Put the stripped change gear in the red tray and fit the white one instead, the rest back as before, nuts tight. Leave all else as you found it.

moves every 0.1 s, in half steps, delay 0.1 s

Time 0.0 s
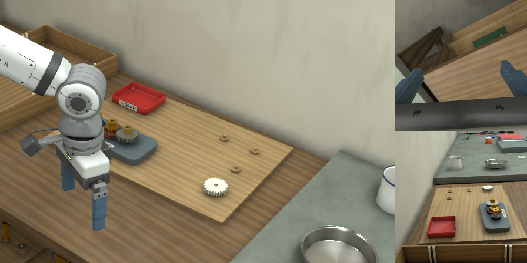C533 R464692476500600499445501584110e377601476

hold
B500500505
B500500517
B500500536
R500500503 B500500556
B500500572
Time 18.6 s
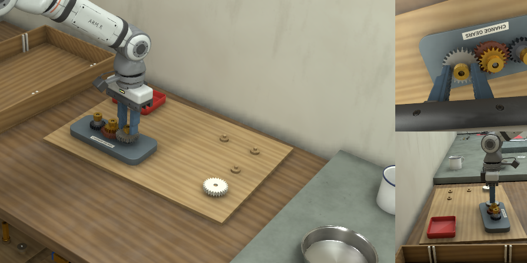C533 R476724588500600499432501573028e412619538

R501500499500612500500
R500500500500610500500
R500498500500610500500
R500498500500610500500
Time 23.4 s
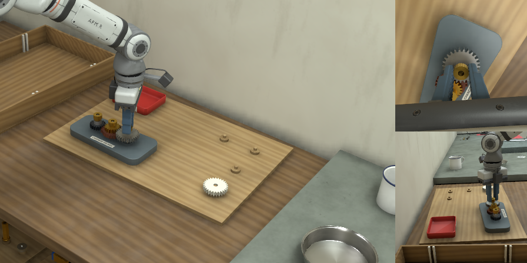C533 R475723588500600500498500400021e412619538

hold
R500500500500498500500
hold
hold
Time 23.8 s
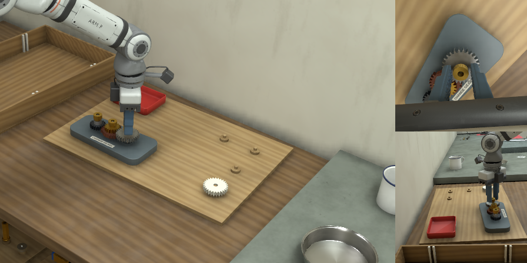C533 R476723588500600500512500401027e412619538

hold
R500498500500536500500
R500498500499572499500
R500500500499594499500
R500500500500604500500
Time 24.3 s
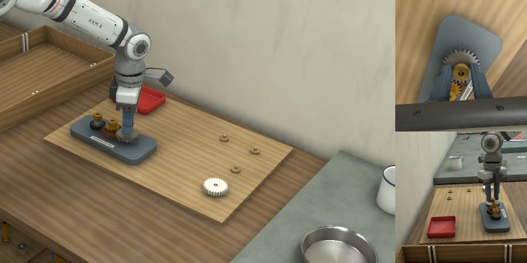C533 R476723588500600499486499401027e412619538

R500500500500610500500
R500500500500610500500
R500500500500610500500
R500500497500612500500
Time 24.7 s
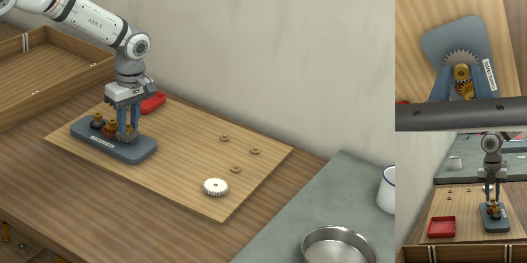C533 R476723588500600499419500441027e412619538

R499498499500612500500
R500498500500610500500
R500500500500610500500
R500500500500610500500
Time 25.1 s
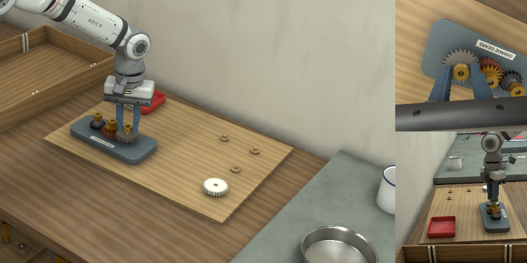C533 R475723588500600499402500520027e412619538

R500500500500610500500
R500500500500612500500
R500500500500612500500
R500498500500610500500
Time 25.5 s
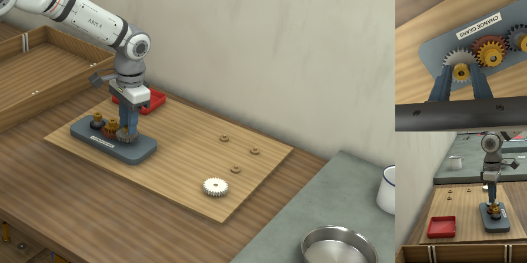C533 R476723588500600499449501586027e412619538

R500498500500610500500
R500500500500610500500
R500500500500610500500
R500500500500612500500
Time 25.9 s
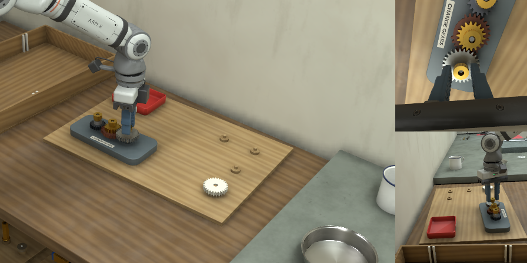C533 R476723588500600499538501592027e412619538

R500500500500612500500
R500500500500610500500
R500500500500610500500
R500498500500610500500
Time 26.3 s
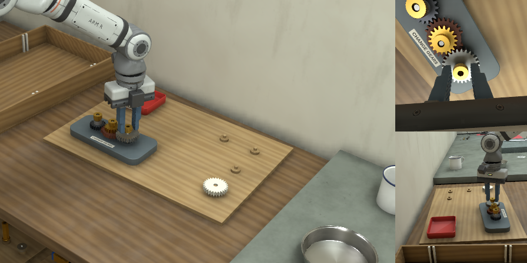C533 R476723588500600499590500543027e412619538

R500498500499600499500
R499498499499584499500
R499500499500550500500
R500500500
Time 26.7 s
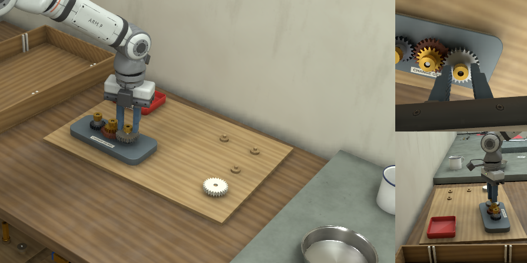C533 R476723588500600499596499471027e412619538

hold
R500500500500500500484
hold
hold
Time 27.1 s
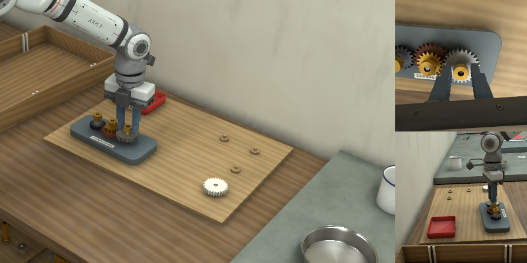C533 R476723588500600499593500464027e412619538

hold
hold
hold
R500500500500494500500
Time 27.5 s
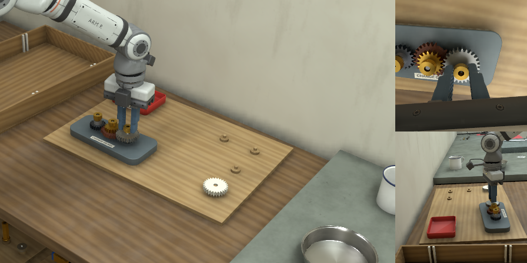C533 R475723588500600499593500464021e412619538

R500500500500464500500
R500500500500432500500
R500500500500408500500
R500500500500394500500
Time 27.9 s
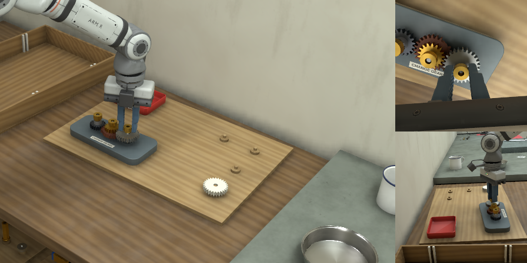C533 R475723588500600499600500498021e412619538

R500500500500390500500
R500500500500390500500
R500500500501390501500
R500500500501390501500
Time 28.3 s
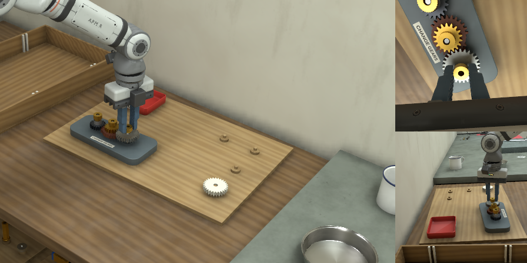C533 R475723588500600499569500572021e412619538

R500500500500388500500
R500500500500388500500
R500500500500390500500
R500500500500390500500
